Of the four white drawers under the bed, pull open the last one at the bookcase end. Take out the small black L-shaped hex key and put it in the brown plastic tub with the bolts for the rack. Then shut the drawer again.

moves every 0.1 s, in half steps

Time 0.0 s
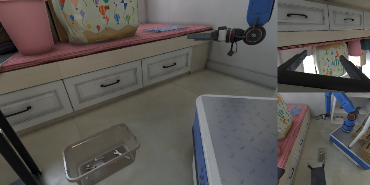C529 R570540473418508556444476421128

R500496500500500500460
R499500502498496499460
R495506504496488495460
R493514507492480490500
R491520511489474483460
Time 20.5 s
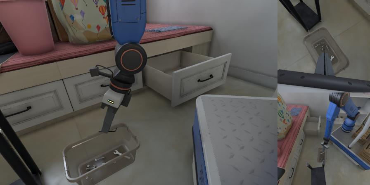C529 R461593350459591494512512598002

R498574492502468501500
R497580491500466500500
R495578489500468500500
R489578491500478500500
R486578493
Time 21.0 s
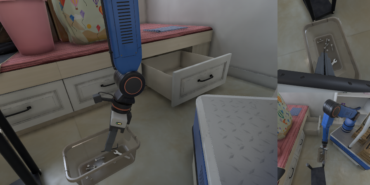C529 R460615347462591483485512598002

R486574493
R486566493501500503500
R487550494
R492534497
R497522498
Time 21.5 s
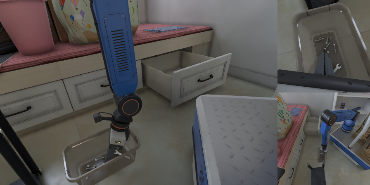C529 R456632346461591483484512598002

R500518500500500500512
R500508500
hold
hold
R500496500
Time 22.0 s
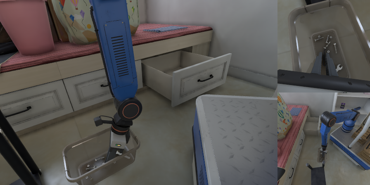C529 R456635345461591482484512598014

hold
hold
R506470502
R511440505
R516414508
R521400509
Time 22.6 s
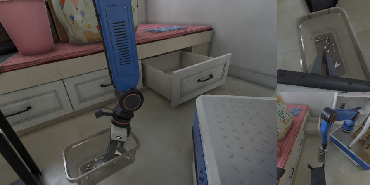C529 R459624347461590483484512598014

R524392511
R531396518501502498486
R544410534500506500500
R556426549497510501500
R568452564496516499500
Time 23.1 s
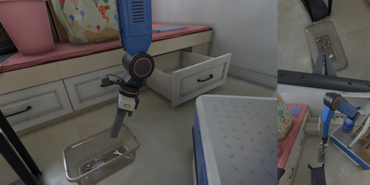C529 R469599355460590484488512599000

R573474575496522499500
R575486579496524499500
R575488579497526501500
R576490580497526501500
R576490580497528501500
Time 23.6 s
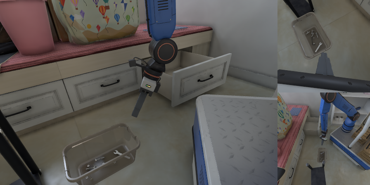C529 R489595376456589490511517598000

R576490580497528501500
R579490577499528502500
R584490573499528502500
R587492568499528502500
R589492564500528500500
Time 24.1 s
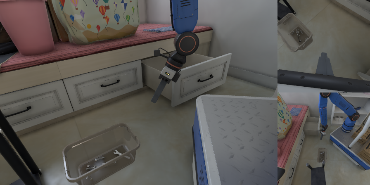C529 R511593398453588499536520591000

R594490561499526497500
R599490554499524494500
R600492548498522492500
R604492543498522492500
R607490538498520492500
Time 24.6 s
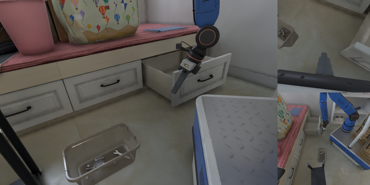C529 R537592413458590508556520580000

R609492532498520489500
R607492531497522491500
R606494535498524492500
R606494540500522493500
R600496548500522493500
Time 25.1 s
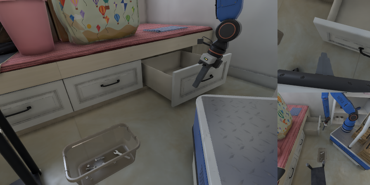C529 R567591423466593513572517567000

R594496553502522494500
R579496558509526501500
R565498561516530508500
R559500566519530511500
R559498571521530512500
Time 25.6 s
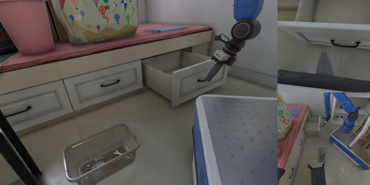C529 R588591440467590529586516548000

R555498573524528511500
R549498574525524509500
R537500561520518506500
R524498543515512503500
R512498522509506501500
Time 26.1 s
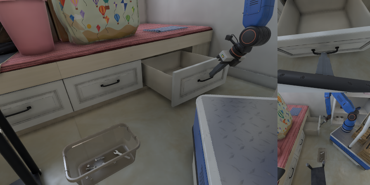C529 R599592457468580551593516533000

hold
hold
hold
R500496500
R498496503
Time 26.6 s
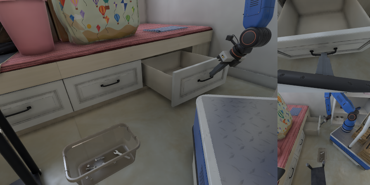C529 R600592458468579552593516533000

R490496515
R483496529502500501500
R477496538
R473496544503500499500
R464496560504500501500
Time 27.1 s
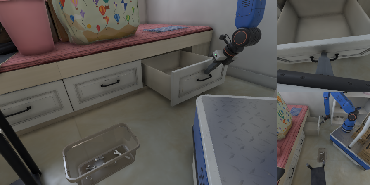C529 R594592467468578553593515533000

R454496580
R447496590505500503500
R444496595507500504500
R443494596507500504500
R444494598505500503500
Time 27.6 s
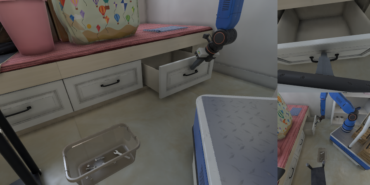C529 R579592491466576556593517534000

R446494596508500503500
R444494595508500503500
R444494595507500504500
R444494595507500504500
R447494590507500504500
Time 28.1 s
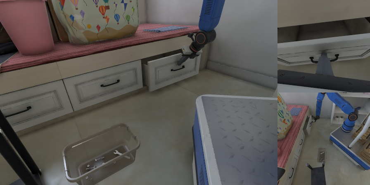C529 R563592517464572559592518535000

R453494581505500503500
R463494567
R470494552503500502500
R478494540
R482494531
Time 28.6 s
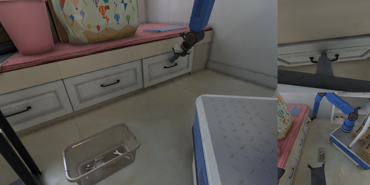C529 R554592532463571560592518535000

R487494523
R492494516
hold
hold
R508488488
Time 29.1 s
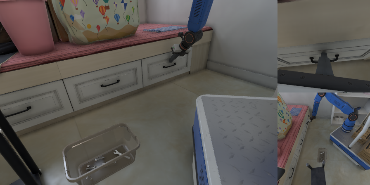C529 R553592534463571560592518535000

R518480469503500499540
R530474448501500498540
R536464435500500500540
R540454433499502502540
R539450435500500500540
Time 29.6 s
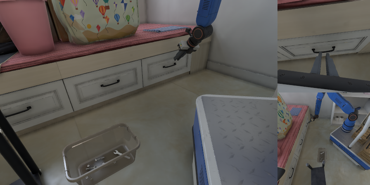C529 R562583519463571561592518535031

R534450438500500500540
R529456445500500500540
R524464461500500500540
R517476475500500500530
R507486486
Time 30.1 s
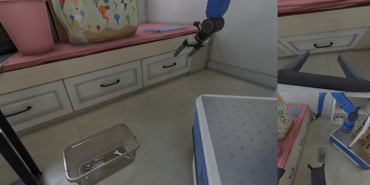C529 R569574508463570561592518535110

hold
hold
hold
hold
R500496500
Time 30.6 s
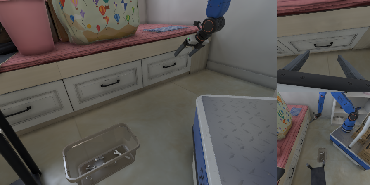C529 R569574508463570561592518535110

hold
hold
hold
hold
hold
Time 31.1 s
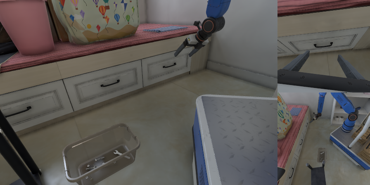C529 R569574508463570561592518535110

done
